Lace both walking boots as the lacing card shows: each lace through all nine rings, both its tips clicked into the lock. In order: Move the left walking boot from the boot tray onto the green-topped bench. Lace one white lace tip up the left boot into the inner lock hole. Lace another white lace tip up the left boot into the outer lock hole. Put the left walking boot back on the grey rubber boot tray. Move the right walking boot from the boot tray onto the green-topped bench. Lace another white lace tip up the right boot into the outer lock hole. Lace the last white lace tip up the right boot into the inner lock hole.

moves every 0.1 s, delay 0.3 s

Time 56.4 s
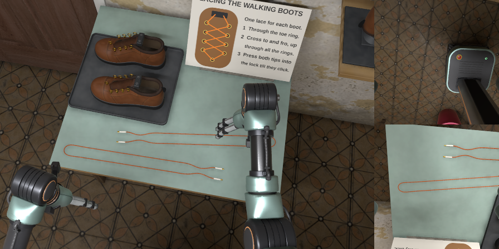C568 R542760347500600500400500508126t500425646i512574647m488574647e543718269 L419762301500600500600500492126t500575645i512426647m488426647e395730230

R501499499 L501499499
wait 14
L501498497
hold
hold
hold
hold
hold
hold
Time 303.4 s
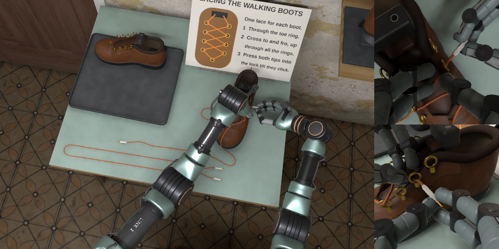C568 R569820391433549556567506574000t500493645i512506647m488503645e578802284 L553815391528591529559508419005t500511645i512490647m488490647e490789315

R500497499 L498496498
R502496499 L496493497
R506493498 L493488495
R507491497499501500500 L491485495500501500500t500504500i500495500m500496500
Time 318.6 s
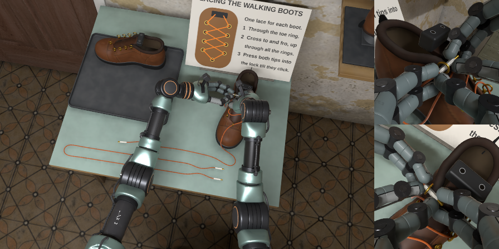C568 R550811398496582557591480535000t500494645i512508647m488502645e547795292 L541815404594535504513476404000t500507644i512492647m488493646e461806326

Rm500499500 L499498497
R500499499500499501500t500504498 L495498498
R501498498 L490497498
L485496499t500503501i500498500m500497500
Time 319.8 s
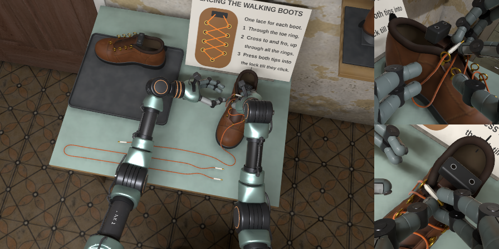C568 R552809397496582557591480535000t500493646i512508648m488503646e548796292 L534814404594535504513476404034t500526645i512475647m488475647e456809326

hold
hold
hold
hold
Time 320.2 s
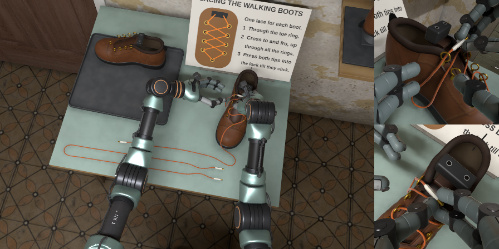C568 R553808396496582557591480535000t500493646i512508648m488503646e548796292 L534814404594535504513476404036t500527645i512474647m488474647e457809326

hold
hold
R501497498 L500496498502501501500
R502495497 L501493498505503503500
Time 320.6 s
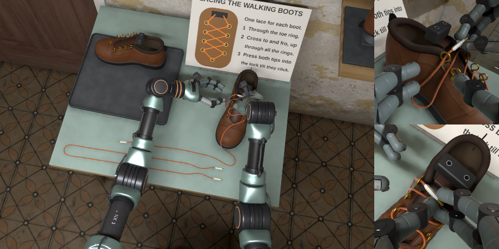C568 R553808396496582557591480535000t500493646i512508648m488503646e548796292 L534814404594535504513476404036t500527645i512474647m488474647e457809326

R505493495501500501500 L503489498509505505500
R506491494501500503500 L505486498512507507500
R506491495500500509500 L505483497514508509500
R505491497500499516500 L505482497516508510500
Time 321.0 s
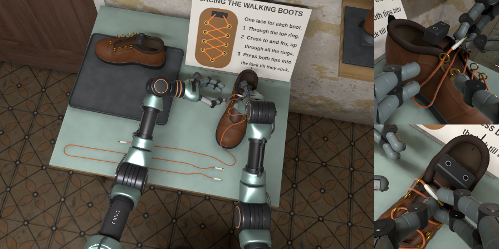C568 R553807395496582557591480535000t500493646i512508648m488503646e549796292 L534812404593537503511481403036t500527645i512474647m488474647e457806327

R505493498501498523500 L505482497516509510500
R504495499502498528500i500494498 L506481497516509510500
R503498500501498530500t500505498m500498499 L506482497516509510500
R502500500501498531500t500506497i500493497m500497498 L506483496516509510500
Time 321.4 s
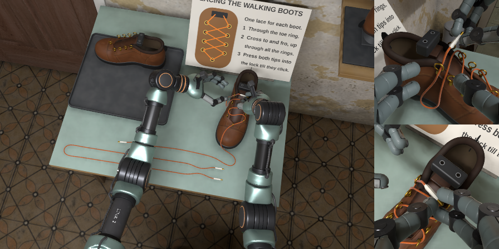C568 R555803394483580558593494536000t500493646i512508648m488503646e556796291 L536806403588547502501503400036t500527645i512474647m488474647e461798329

R502500500501499529500t500507497 L506484496515508509500
R501501499502499525500i500492497m500496499 L507488496513507507500
R499499499502499517500m500497499 L509494497509505505500
R499500499501499510500t500504499i500494498m500499500 L511500497505503503500
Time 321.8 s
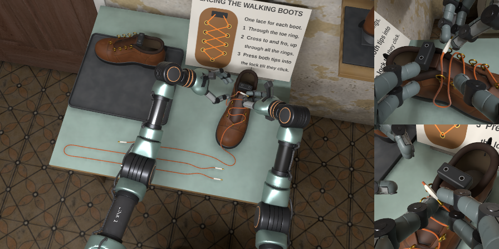C568 R555803395451563560587531538000t500494645i512508648m488502646e567799289 L538799403582557503486525404036t500527645i512474647m488474647e465791330

Ri500495498 L512504497
L513506496
Rt500504498 L511506496
L508505497
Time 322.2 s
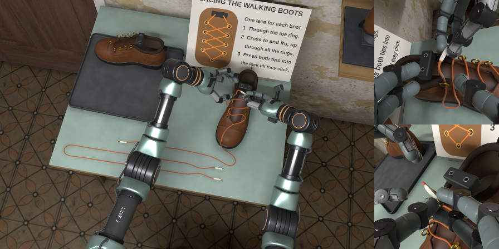C568 R555803395438550561578548540000t500493646i512508648m488502646e570801287 L542798402579562505478535409036t500527645i512474647m488474647e468788329

L505502497
L502500498
hold
hold
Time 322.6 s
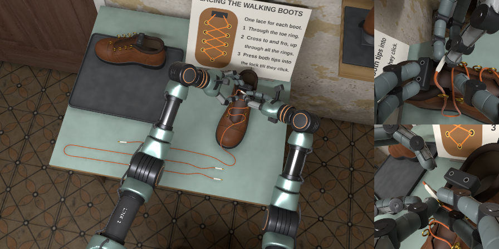C568 R555803395438550561578548540000t500493646i512508648m488503646e570801287 L547801401579562505478535409036t500527645i512474647m488474647e470789328

hold
hold
hold
R499499498
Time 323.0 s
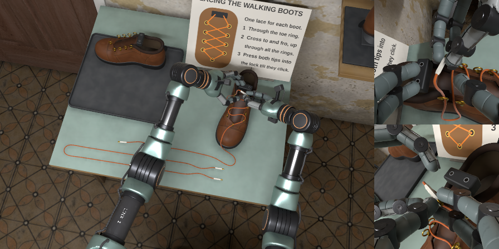C568 R555803395438550561578548540000t500493646i512508648m488503646e570801287 L547801401579562505478535409036t500527645i512474647m488474647e470788328

hold
R499499499
R499499499
hold
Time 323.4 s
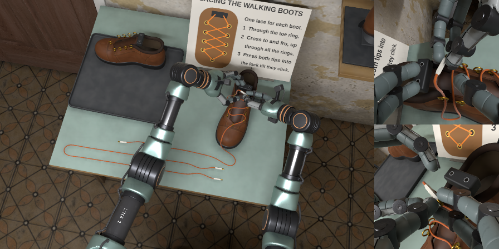C568 R555803395438550561578548540000t500493646i512508648m488503646e569801287 L547801401579561505478535409036t500527645i512474647m488474647e470788328

hold
Lt500496500i500505500m500504500
Lt500489500i500511500m500511500
L499499498499500499500t500497499i500503499m500503499
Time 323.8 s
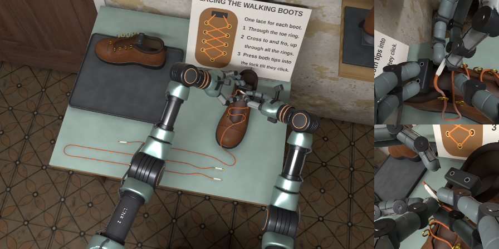C568 R555803395438550561578548540000t500493646i512508648m488503646e569801287 L547801401579561505478535409036t500527645i512474647m488474647e470788328

L499499499t500498500i500503500m500502500
Lt500499500i500501500m500501500
L499499499500501500500t500495499i500504499m500504499
L499499498t500498500i500503500m500503500
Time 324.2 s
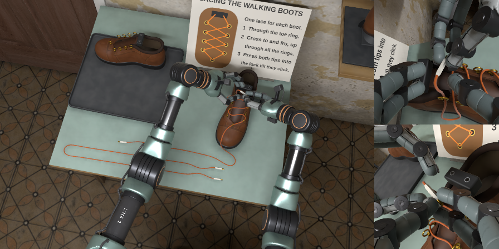C568 R555803395438550561578548540000t500493646i512508648m488503646e569801287 L547801401579561504479534408023t500521645i512481646m488480646e470788328

Lt500496500i500505500m500504500
Lt500497501m500503501
Lt500496500i500505500m500504500
Lt500496500i500505500m500505500
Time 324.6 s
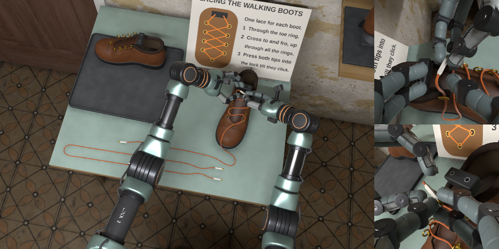C568 R555803395438550561578548540000t500493646i512508648m488503646e569801287 L547801401579561503478534409018t500518645i512483646m488482646e470787329

Lt500496500i500505500m500505500
Lt500496500i500505500m500505500
Lt500496500i500505500m500505500
Lt500496500i500505500m500505500
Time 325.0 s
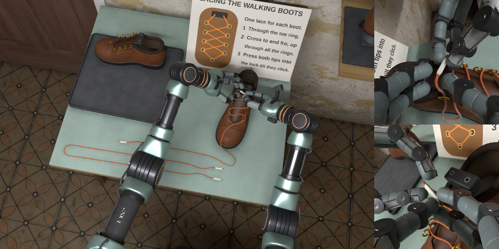C568 R555803395438550561578548540000t500493646i512508648m488503646e569801287 L547801401579561503478534409009t500514645i512489647m488487646e470787328

Rt500503498i500496498 Lt500496500m500505500
Rt500501500i500499500m500499500 Lt500496500i500505500m500505500
Rt500499500i500501500m500501500 Lt500499500i500501500m500505500
Rt500498500i500502500m500502500 Li500502499
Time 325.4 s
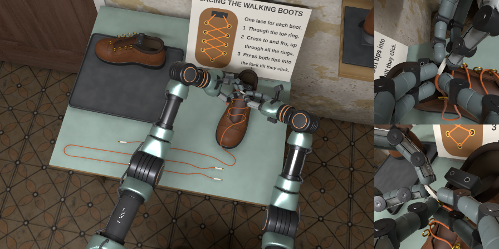C568 R555803395438550561578548540000t500493646i512508648m488503646e569801287 L547801401579561503478534409000t500509645i512493647m488492647e470787328

Rt500497500i500503500m500504500 Lt500495498i500505498m500504498
Rt500495500i500504500m500505500 Lt500491497i500508497m500506497
Rt500495500i500503499m500508500 Lt500490496i500508497
Lm500506497
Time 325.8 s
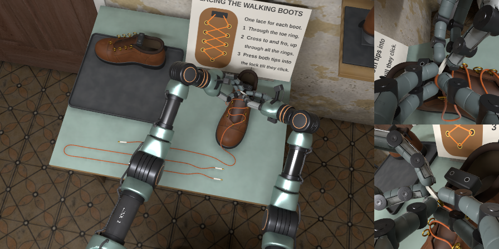C568 R555803395438550561578548540000t500492646i512510648m488504646e569801287 L547801401579561503478534409000t500509646i512494647m488496648e470787328

Ri500500499
hold
hold
R502499497
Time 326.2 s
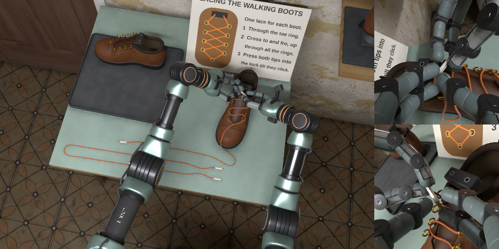C568 R555803395438550561578548540008t500487646i512513647m488511646e569801287 L547801401579561503478534409000t500507646i512495647m488497647e470787328

R505498495 L499498498499499500500
R509498492500500499500 L499496497496498498500
R513498491500500497500t500501500i500499500 L498494497493497496500
R517499490499499492500 L497491496488495493500
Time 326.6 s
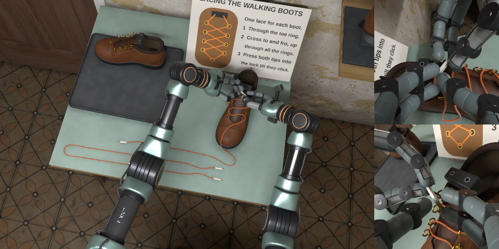C568 R555803395438550561578548540009t500486646i512513647m488512646e570801287 L547801401579561503478534408000t500507646i512495647m488497647e470787328

R519499491498498486500 L496487496483492490500
R520498492498498482500 L495485495480491489500
R519499492498497479500 L496485494480492489500
R520499492498497478500 L496485494480491489500
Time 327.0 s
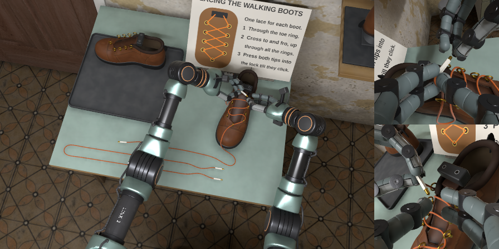C568 R560803392440553560580544540008t500487646i512512647m488512646e572802286 L547799401582557501483525405000t500507646i512495647m488497647e469787329

R520499492498497478500 L496485495480491488500
R520499493498497478500 L496486495481491487500
R518499493498498480500 L498486495484491486500
R514499494498498484500 L499488494489491482500
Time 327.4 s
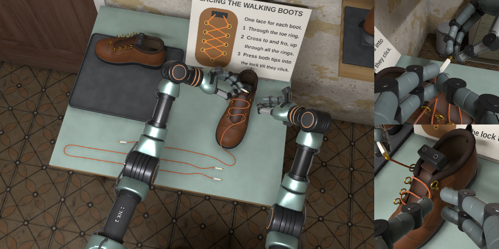C568 R569803388456570555588522542008t500487646i512512647m488512646e572797288 L545793399589545497498497400000t500507646i512495647m488497647e466790330

R509499495499499489500 L499488495495491478500
R505499497 L500490495501490475500
R502499498500500498500 L501490495504489473500
L503488494506489474500
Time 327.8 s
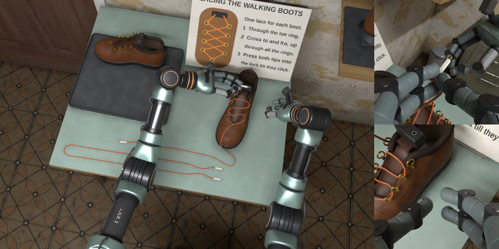C568 R578804385476583551589498545008t500487646i512512647m488512646e571794289 L544787398597522502508472404000t500507646i512495647m488497647e462806326

R500499499 L503484494506489474500
L502474493504490477500
L502466492502491481500
L502458492502492486500
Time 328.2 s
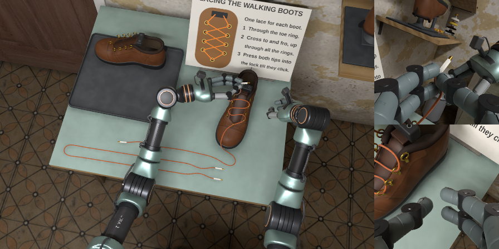C568 R579804385479584550589495545008t500487646i512512647m488512646e571794289 L545781396598486517512471405000t500507646i512495647m488497647e462822317

L500459496503493490500
L495468509506491496500
L491484523509489501500
L486501538512486507500
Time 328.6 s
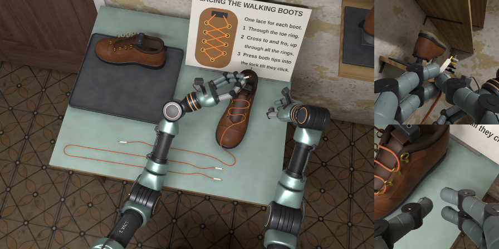C568 R579804385479584550589495545008t500487646i512512647m488512646e570794289 L545767394588462528517470406000t500507646i512495647m488497647e467824312

L483511545515485511500
L483514546516485514500
L485515541515487516500
L488515530514491522500
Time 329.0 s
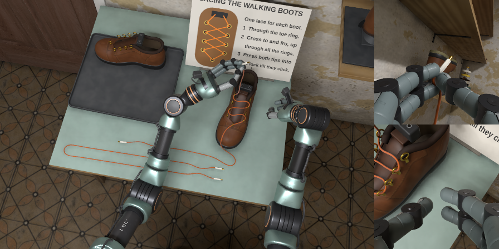C568 R579804385479584551589495545008t500487646i512512647m488512646e570794289 L542762406584460537533485407000t500507646i512495647m488497647e464817319

L491515520513495527500
L494514511512498531500
L497514507511499534500
L497514505510499535500
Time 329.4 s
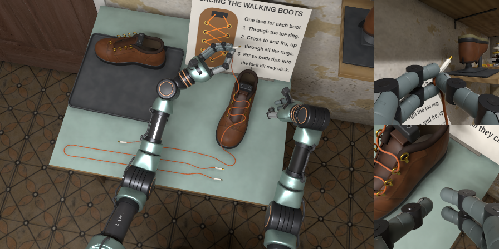C568 R579804385479584551589495545008t500487646i512512647m488512646e570794289 L537768421586470542546512412000t500507646i512495647m488497647e461809325

L498514504511500535500
L500512501512502533500
L504509498514504532500
L508506494517508530500
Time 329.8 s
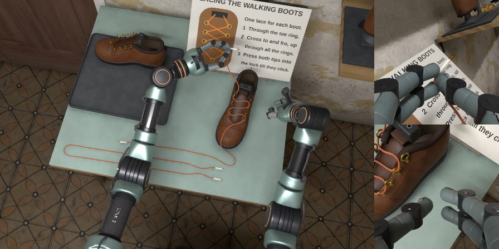C568 R578804385479584551589495545008t500487646i512512647m488512646e570794289 L536777426591508541532551420000t500507646i512495647m488497647e460796330

L510502491519511527500
R499499499501499501500 L512500489521513526500
R497498501503497502500 L512499488521514525500
R495498504508494505500 L513499487521515525500
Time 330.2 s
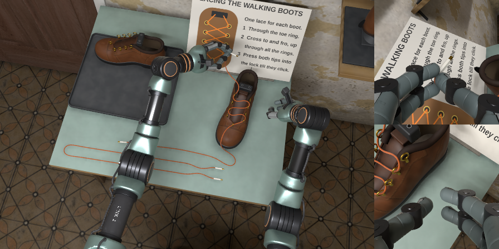C568 R578804385479584550589495545008t500487646i512512647m488512646e570794289 L537781426585534540503573432000t500507646i512495647m488497647e463787331

R492497508512491509500 L513500486520515525500
R488497511517487513500 L514500486521515526500
R486496514520485515500 L514499486522515525500
R485497514521484516500 L513500486521515525500
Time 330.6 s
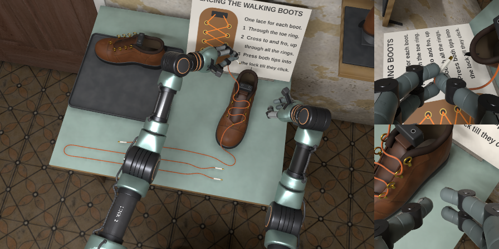C568 R577803387472579555587496550008t500487646i512512647m488512646e572797288 L542782421577552537459585466000t500507646i512495647m488497647e469777330

R485496514520484516500 L512501487520514524500
R487496513518486514500 L511502487518512521500i500508497
R490496510515489512500 L509506488515510517500
R493497506511493508500 L506512488509507511500
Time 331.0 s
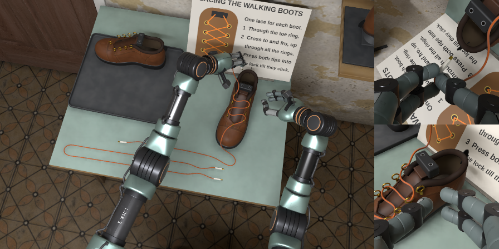C568 R571802393445553565574495567008t500487646i512512647m488512646e577799286 L548783416565565540428569504000t500507646i512495647m488497646e476774326

R496498502506497504500 L503515490504503505500
R497498500 L501517490
L500515491
L500512493500500500500
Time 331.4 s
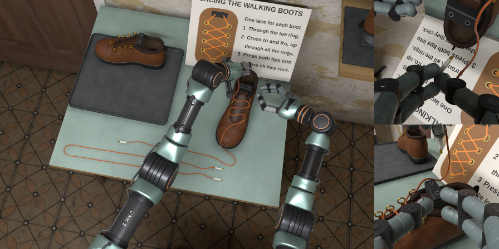C568 R567800398430532564565491575008t500487646i512512647m488512646e578793287 L551787412557569545418551525000t500507646i512496647m488497646e481782323

L500507495
L500503497
hold
hold
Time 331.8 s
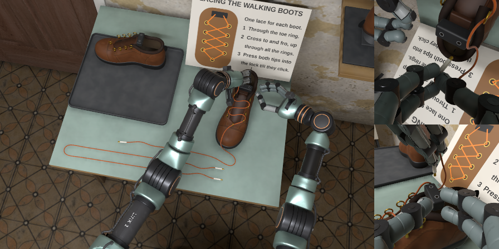C568 R567800398430531565565491575008t500487646i512512647m488512646e578793287 L552793409556569546418550526000t500507646i512496647m488497646e482789322

hold
hold
hold
R498499497 L498499499
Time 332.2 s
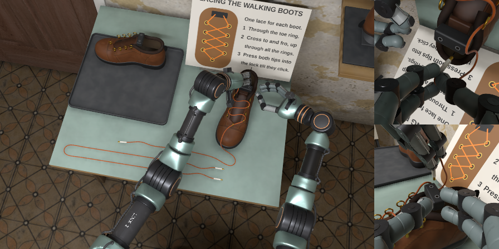C568 R567800398430531564565491575008t500487646i512512647m488512646e578793287 L552793409556569546418550526000t500507646i512496647m488497646e482789321

L498499500
hold
hold
hold
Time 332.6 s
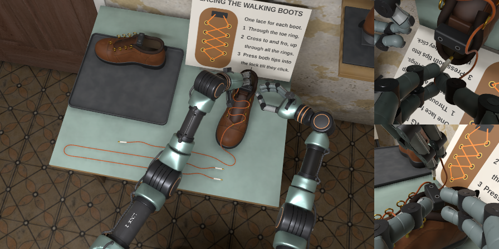C568 R567800398430531564565491575008t500487646i512512647m488512646e578793287 L552793409556569546417550526000t500507646i512496647m488497646e482789321

R499498498 L499499498498498499500
L499500498496495499500
L499500498493492498500
L498500498491491498500
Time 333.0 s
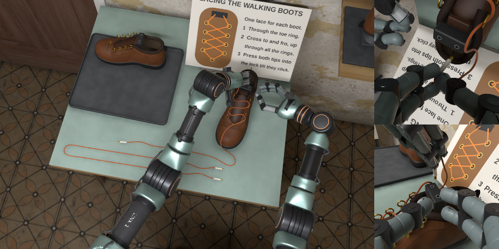C568 R567800398430531564565491575008t500487646i512512647m488512646e578794287 L551793409556569546417550526000t500507646i512496647m488497646e482789322

L498499498493492498500
L498500498495495499500
hold
hold
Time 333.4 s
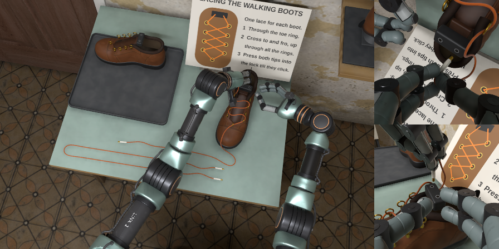C568 R567800398430531564565491575008t500487646i512512647m488512646e578793287 L551794409553573544416554511000t500507646i512496647m488497646e482786322

hold
hold
hold
L500500499501501500500
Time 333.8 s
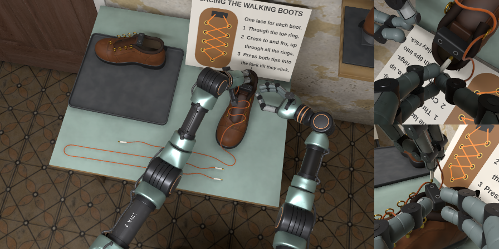C568 R567800398430531564565491575008t500487646i512512647m488512646e578793287 L551794409552574543416555507000t500507646i512496647m488497646e482784322

L500501499501502501500
L500502498501502501500
L499502498501501501500
L499504498
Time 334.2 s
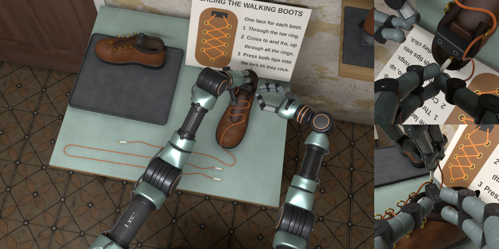C568 R567800398430531564565491575008t500487646i512512647m488512646e578793287 L551794409552574544416554508000t500507646i512496647m488497646e482785322

L499503499
hold
L499500499
hold
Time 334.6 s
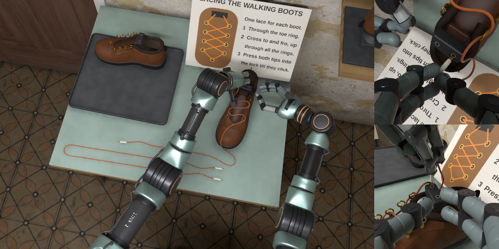C568 R567800398430531564565491575008t500487646i512512647m488512646e578793287 L551796409552574543416553510000t500507646i512496647m488497646e482786322

hold
Lt500489495i500510495m500508496
L499500498t500481490i500516492m500514493
Lt500473482i500523486m500521487
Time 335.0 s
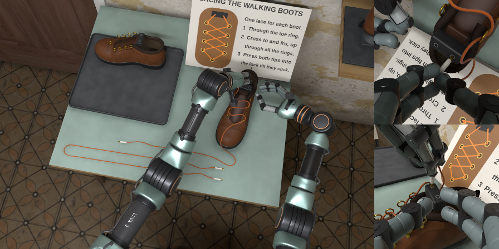C568 R567800398430531564565491575008t500487646i512512647m488512646e578793287 L551796409552574543416553510000t500507646i512496647m488497646e482786322

L499501498t500473482i500524486
L499502499m500519489
L499504499t500477485
L499505499i500521488
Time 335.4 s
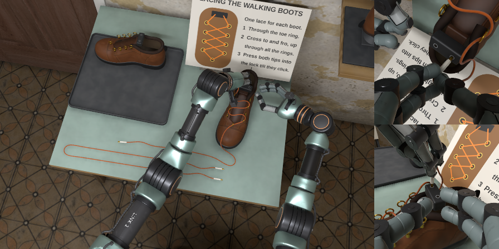C568 R567800398430531564565491575008t500487646i512512647m488512646e578793287 L551797409552574543416553510000t500503644i512497646m488500645e482786322

L499506499
L499508500t500480487i500518490m500514492
L499509500t500484490i500515492m500511494
L499509499t500486492i500513493m500509495
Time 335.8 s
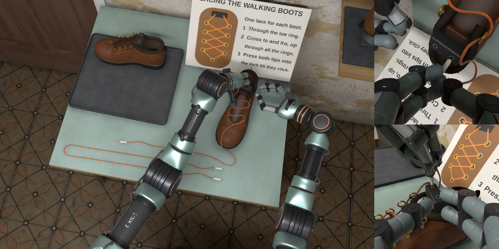C568 R567800398430531564565491575008t500487646i512512647m488512646e578793287 L551797409552573544416553510000t500502643i512499645m488502644e482787322

L499510499
L500511500t500485491i500515493m500510495
L500512500
L499509500t500483490i500517492m500511494
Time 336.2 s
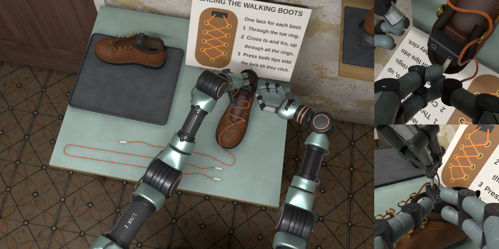C568 R567800398430531565565491575008t500487646i512512647m488512646e578793287 L551798409552573544416554510000t500502643i512498645m488502644e482788322

L499509500t500482489i500517491m500512493
L499510500t500481488i500518491
Lm500513493
Lt500480487i500519490m500513492
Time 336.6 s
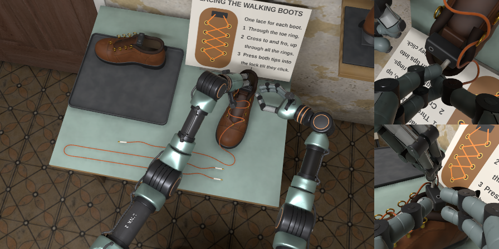C568 R567800398430531565565491575008t500487646i512512647m488512646e578793287 L551799409552573544416554510000t500502643i512498646m488502644e482788322

hold
Lt500479486i500520489m500514491
hold
Lt500477485i500522488m500515491
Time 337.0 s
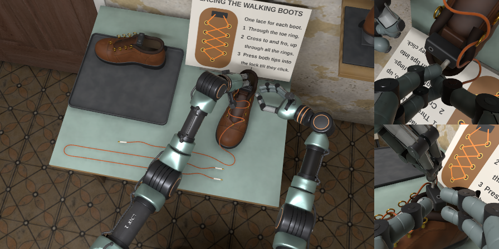C568 R567800398430531565565491575008t500487646i512512647m488512646e578793287 L551799409552573544416554510000t500502643i512497646m488503644e482789321

L499508500
L499507500
L499505499
L500502499
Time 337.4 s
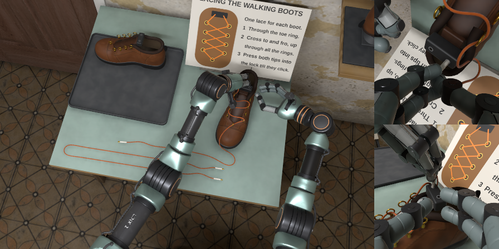C568 R567800398430531565565491575008t500487646i512512647m488512646e578793287 L551799409552573544416554510000t500502643i512497646m488503644e482788321

L500500499
L500498499
hold
L499497498
